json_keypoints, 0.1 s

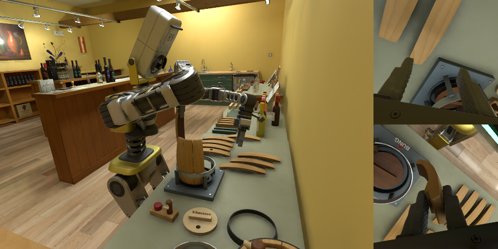R 176 61 306, -17 15 -97, -76 60 23, 21. L 432 169 143, -14 -26 -96, 26 -94 22, 60. Base. Camera 557 -791 554, -36 88 -31, 93 37 -5
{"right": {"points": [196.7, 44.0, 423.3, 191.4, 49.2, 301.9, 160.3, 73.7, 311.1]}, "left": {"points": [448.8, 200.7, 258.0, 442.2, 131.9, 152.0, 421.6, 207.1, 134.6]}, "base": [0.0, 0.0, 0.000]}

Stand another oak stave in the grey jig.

{"right": {"points": [181.2, 12.7, 422.6, 165.3, 17.0, 303.3, 146.3, 21.7, 307.7]}, "left": {"points": [449.8, 166.7, 230.6, 448.5, 120.2, 113.0, 443.8, 199.7, 108.7]}}
